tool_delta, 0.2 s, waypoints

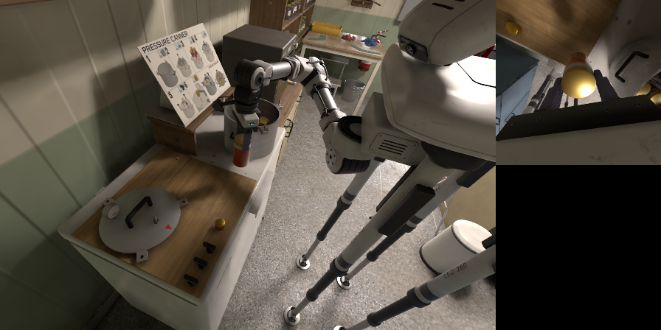R 24 466 593, 0 100 0, -33 0 94, 56. Base. Camera 1528, 6 69 72, 100 -9 0

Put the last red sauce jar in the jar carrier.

R486538462500500500490
